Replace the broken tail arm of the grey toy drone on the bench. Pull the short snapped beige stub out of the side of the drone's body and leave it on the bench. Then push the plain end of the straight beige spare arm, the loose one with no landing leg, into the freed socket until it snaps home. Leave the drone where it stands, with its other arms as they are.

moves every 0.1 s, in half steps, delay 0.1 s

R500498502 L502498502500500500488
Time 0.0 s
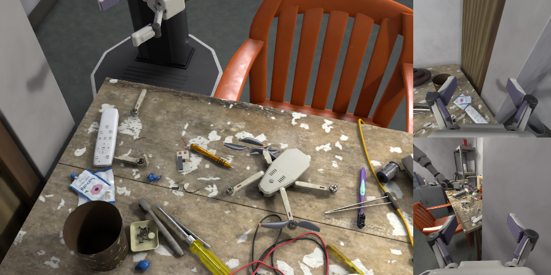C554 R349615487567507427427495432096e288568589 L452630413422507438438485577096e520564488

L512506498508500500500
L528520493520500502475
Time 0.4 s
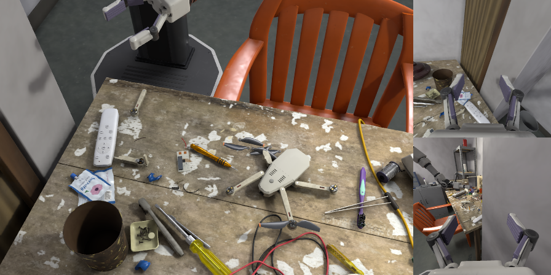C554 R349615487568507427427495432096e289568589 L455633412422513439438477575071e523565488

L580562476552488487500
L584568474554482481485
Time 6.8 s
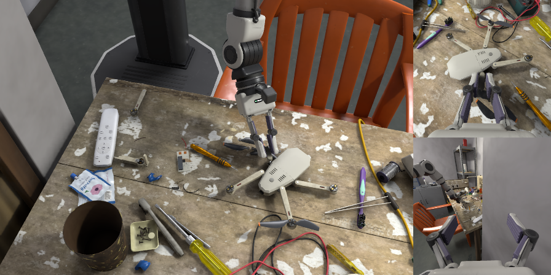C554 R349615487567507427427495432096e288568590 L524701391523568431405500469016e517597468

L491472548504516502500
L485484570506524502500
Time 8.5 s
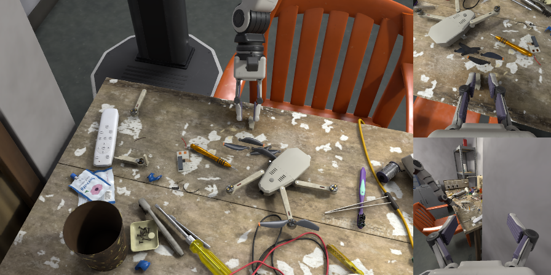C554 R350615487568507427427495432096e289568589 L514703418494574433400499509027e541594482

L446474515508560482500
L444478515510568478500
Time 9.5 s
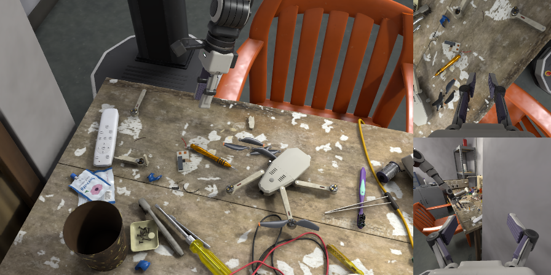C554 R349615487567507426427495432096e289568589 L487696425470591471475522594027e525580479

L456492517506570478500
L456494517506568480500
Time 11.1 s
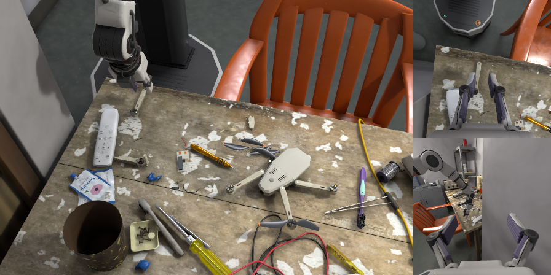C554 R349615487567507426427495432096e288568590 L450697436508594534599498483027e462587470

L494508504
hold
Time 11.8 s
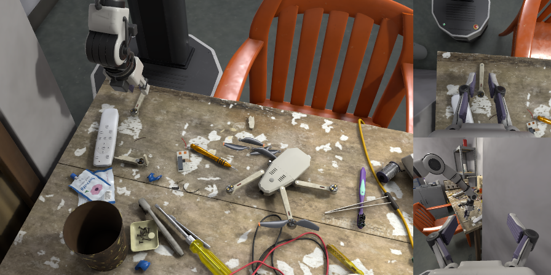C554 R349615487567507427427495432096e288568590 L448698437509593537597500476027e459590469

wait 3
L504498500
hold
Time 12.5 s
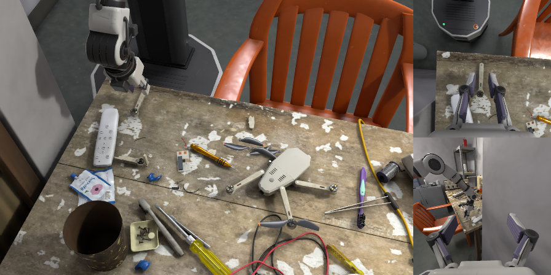C554 R349615487567507427427495432096e288568590 L449698437509593537597500476027e459590469

hold
hold
L500518504500500500497
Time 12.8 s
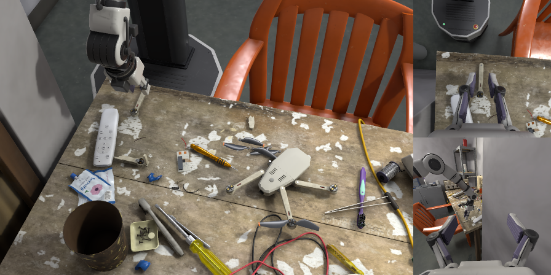C554 R349615487567507427427495432096e288568590 L449698437509593537597500476027e459590469

L500538508
L500544506
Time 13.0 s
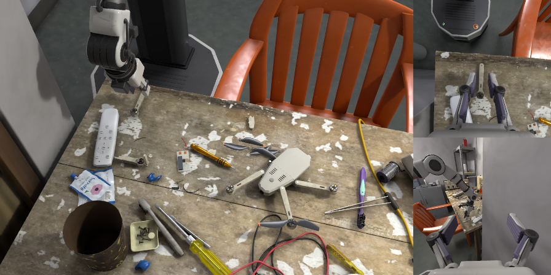C554 R349615488567507427427495432096e288568590 L448701437509593537597500476024e459591469

L502534504
L502518502
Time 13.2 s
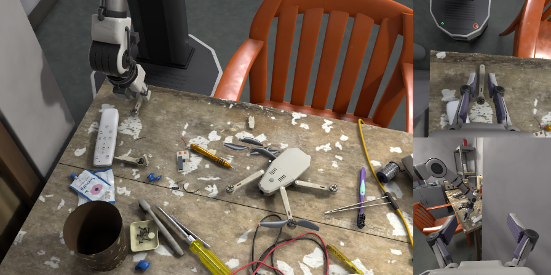C554 R349615487567507427427495432096e288568590 L448705438509592537597500476024e459595468

hold
hold
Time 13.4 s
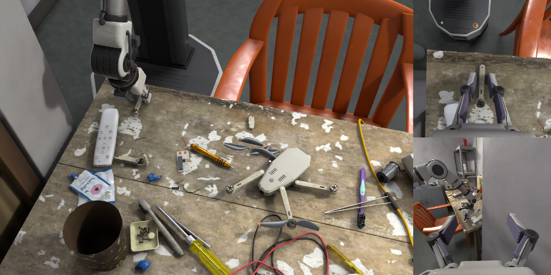C554 R349615487567507427427495432096e288568590 L448707438509592537597500476024e458597467

L502498502498500500476
hold
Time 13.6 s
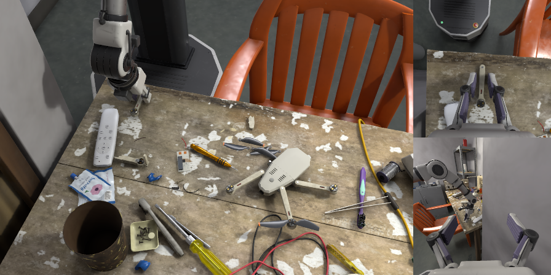C554 R349615488567507427427495432096e288568590 L448707438509593537597500476023e458597467

hold
hold
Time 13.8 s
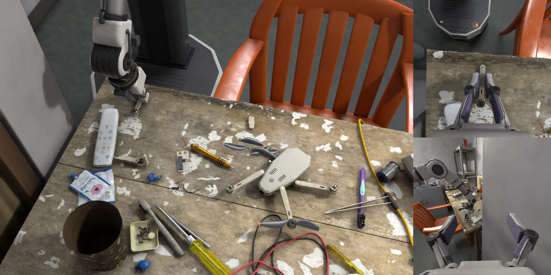C554 R349615487567507427427495432096e288568590 L448707438509593536597499476012e458596467

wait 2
L510480496500510502500
L522460490500522502500
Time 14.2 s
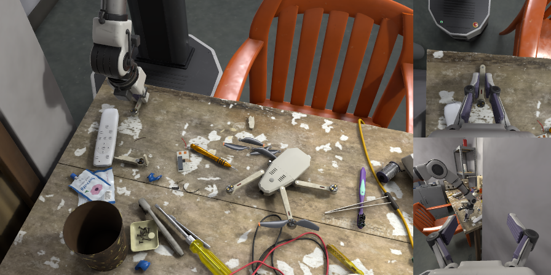C554 R349615487567507427427495432096e288568590 L448707438509593536597499476011e458596467

L542454481500538500500
L559458473500554498500
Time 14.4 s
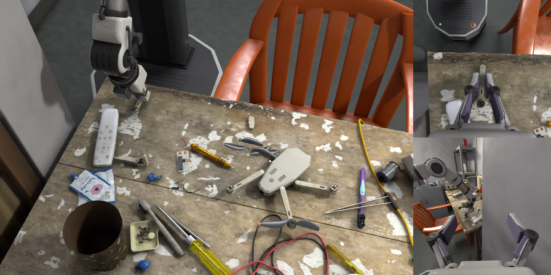C554 R349615487568507427427495432096e288568590 L450703436511593535595500469011e459594468

L569466465500566498500
L575472461500574498500
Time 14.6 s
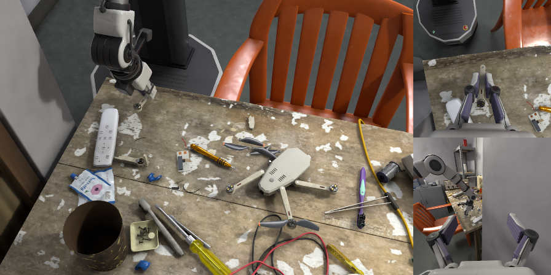C554 R349615488568507427427495432096e288568590 L456699434517593533588501452011e462591468

L577480460500576498500
L575482461498576498500
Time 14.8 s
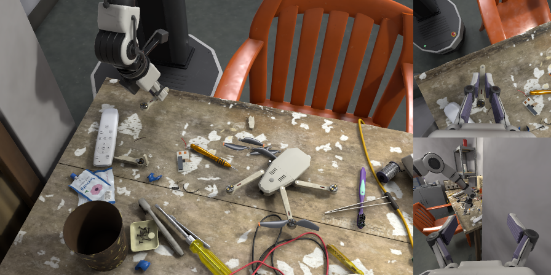C554 R349615487568507427427495432096e288568590 L463696430525593527572501431011e464589468

L575486459498578498500
L575488461498576498500
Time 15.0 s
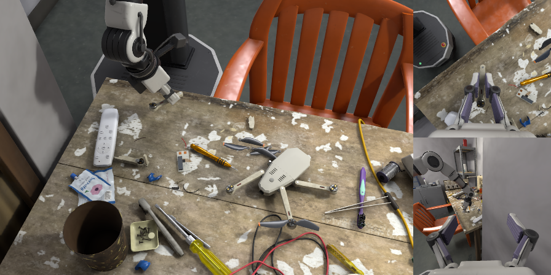C554 R349615487568507427427495432096e288569590 L471694425531593519551501414011e468587468

L577490458498576498500
L575492461498576498500
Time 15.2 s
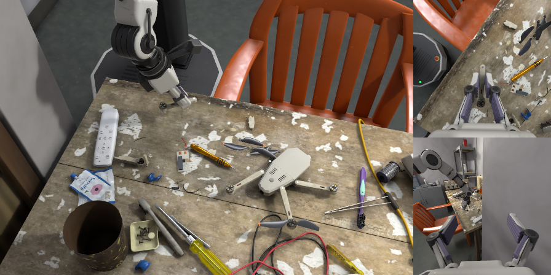C554 R349615488568507427427495432096e288569590 L479693421535593510526500404011e472585468

L573496459498576498500
L573498459498576498500
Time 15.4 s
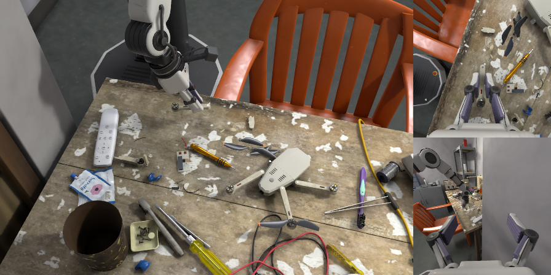C554 R349615487568507427427495432096e288569590 L486692417537593500500500400011e478583468

L573500459498576500500
L573500461498576500500
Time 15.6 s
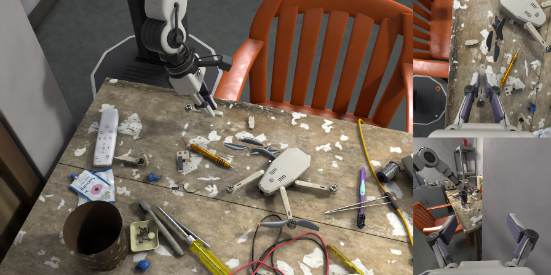C554 R349615487568507427427495432096e288569590 L494692412536593490472500404011e485582468

L575504461498576498500
L573506461498576498500
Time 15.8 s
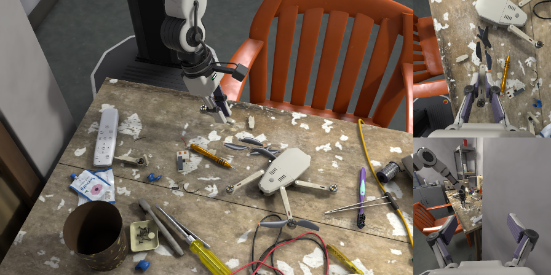C554 R349615487568507427427495432096e288569590 L501692408531593481448500415011e494582469

L569510461498574500500
L565512463498568500500
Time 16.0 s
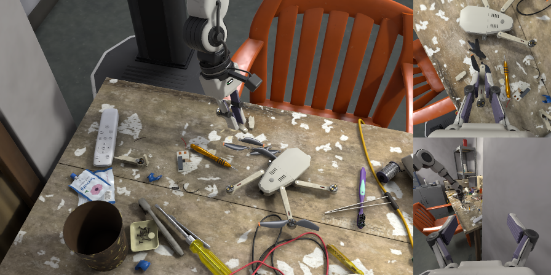C554 R349615487568507427427495432096e288569590 L509693404526593473427500432011e504583470

L559518469498560500500
L550520475498552500500
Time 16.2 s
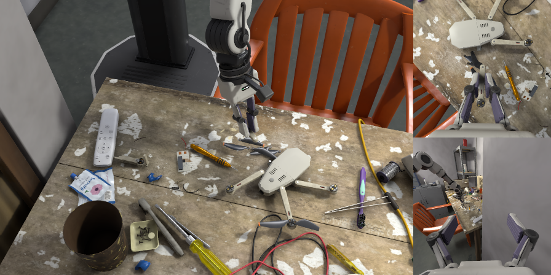C554 R349615487568507427427495432096e288569590 L515695400518593468412500452011e512586471

L536524483498536500500
L522522490498522500500
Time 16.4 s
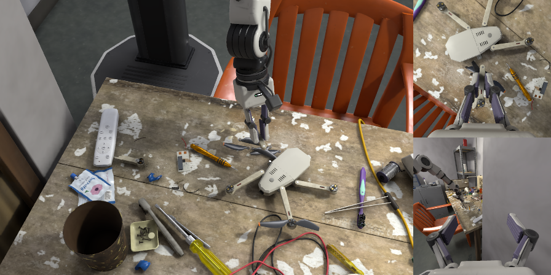C554 R350615487567507427427495432096e288568590 L521697397511593465405500470011e517589471

L510514496
hold
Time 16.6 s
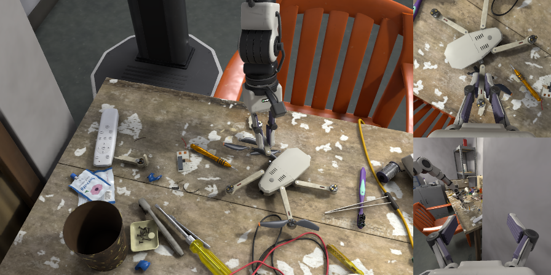C554 R350615487567507427427495432096e289568589 L523700395508593464402500478011e519593471

L500498504
L500498504
